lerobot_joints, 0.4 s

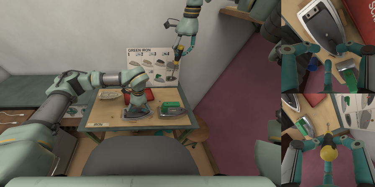R joints 123 22 -117 59 -96 117 -136, 594 -206 336, 0 0 -100, 61 -79 0, 25, tips 0 -20 144, 18 10 144, -17 10 144. L joints 80 16 -84 111 -138 118 57, 411 9 82, 0 0 -100, 100 5 0, 40, tips 0 28 133, 24 -14 133, -24 -14 132. Torso joints 389. Base. Camera 106 -2 562, 67 0 -75, 0 -100 0
{"right_j1.pos": 123.4, "right_j2.pos": 21.5, "right_j3.pos": -117.2, "right_j4.pos": 58.9, "right_j5.pos": -96.3, "right_j6.pos": 117.0, "right_j7.pos": -135.5, "right_grip.pos": 17, "right_thumb_x.pos": 0.0, "right_thumb_y.pos": -19.8, "right_thumb_z.pos": 144.2, "right_index_x.pos": 18.5, "right_index_y.pos": 10.3, "right_index_z.pos": 144.2, "right_middle_x.pos": -17.1, "right_middle_y.pos": 10.3, "right_middle_z.pos": 144.4, "left_j1.pos": 80.0, "left_j2.pos": 16.1, "left_j3.pos": -84.1, "left_j4.pos": 111.0, "left_j5.pos": -138.2, "left_j6.pos": 118.5, "left_j7.pos": 56.6, "left_grip.pos": 28, "left_thumb_x.pos": 0.0, "left_thumb_y.pos": 28.3, "left_thumb_z.pos": 132.7, "left_index_x.pos": 23.9, "left_index_y.pos": -13.7, "left_index_z.pos": 132.7, "left_middle_x.pos": -24.4, "left_middle_y.pos": -14.1, "left_middle_z.pos": 132.3, "t1.pos": 388.9, "forward.pos": 0.0, "left.pos": 0.0, "turn_left.pos": 0.0}

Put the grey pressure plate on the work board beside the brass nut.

{"right_j1.pos": 123.5, "right_j2.pos": 21.5, "right_j3.pos": -117.2, "right_j4.pos": 58.8, "right_j5.pos": -96.3, "right_j6.pos": 117.0, "right_j7.pos": -135.6, "right_grip.pos": 7, "right_thumb_x.pos": 0.0, "right_thumb_y.pos": 1.5, "right_thumb_z.pos": 133.0, "right_index_x.pos": -19.5, "right_index_y.pos": -7.5, "right_index_z.pos": 112.4, "right_middle_x.pos": 18.9, "right_middle_y.pos": -5.7, "right_middle_z.pos": 117.4, "left_j1.pos": 79.4, "left_j2.pos": 15.3, "left_j3.pos": -84.4, "left_j4.pos": 110.2, "left_j5.pos": -138.9, "left_j6.pos": 118.3, "left_j7.pos": 57.6, "left_grip.pos": 28, "left_thumb_x.pos": 0.0, "left_thumb_y.pos": 28.2, "left_thumb_z.pos": 132.7, "left_index_x.pos": 24.0, "left_index_y.pos": -13.7, "left_index_z.pos": 132.6, "left_middle_x.pos": -24.3, "left_middle_y.pos": -13.5, "left_middle_z.pos": 132.3, "t1.pos": 389.0, "forward.pos": 0.1, "left.pos": -0.2, "turn_left.pos": 0.0}
